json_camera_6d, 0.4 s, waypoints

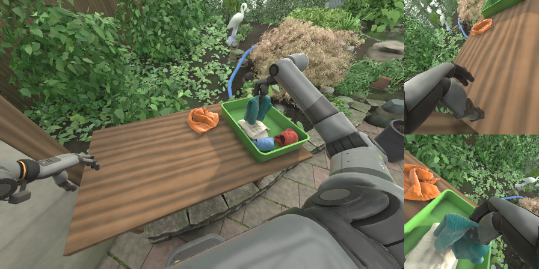R 299 -191 714, 1 72 70, -34 -65 68, 4, tips 13 39 122, 24 57 124, 6 60 125, -13 53 121. L -424 151 483, 0 68 74, -35 69 -63, 69, tips 16 -4 124, 27 -90 125, 6 -90 125, -16 -90 121. Base. Camera 581, 0 -68 -73
{"right": {"position": [0.299, -0.191, 0.714], "rotation": [-0.941, 0.245, -0.232, -0.337, -0.654, 0.677], "gripper": 0.004, "thumb": [0.013, 0.039, 0.122], "index": [0.024, 0.057, 0.124], "middle": [0.006, 0.060, 0.125], "ring": [-0.013, 0.053, 0.121]}, "left": {"position": [-0.424, 0.151, 0.483], "rotation": [0.935, 0.263, -0.239, -0.355, 0.689, -0.632], "gripper": 0.069, "thumb": [0.016, -0.004, 0.124], "index": [0.027, -0.090, 0.125], "middle": [0.006, -0.090, 0.125], "ring": [-0.016, -0.090, 0.121]}, "base": [0.000, 0.000, 0.000]}

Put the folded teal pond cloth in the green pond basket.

{"right": {"position": [0.271, -0.180, 0.840], "rotation": [-0.941, 0.246, -0.232, -0.338, -0.658, 0.673], "gripper": 0.000, "thumb": [0.020, 0.061, 0.113], "index": [0.024, 0.044, 0.118], "middle": [0.006, 0.050, 0.121], "ring": [-0.013, 0.052, 0.121]}, "left": {"position": [-0.424, 0.151, 0.483], "rotation": [0.935, 0.263, -0.239, -0.355, 0.689, -0.632], "gripper": 0.070, "thumb": [0.017, -0.004, 0.124], "index": [0.027, -0.089, 0.125], "middle": [0.006, -0.090, 0.125], "ring": [-0.016, -0.090, 0.121]}, "base": [0.000, 0.000, 0.000]}
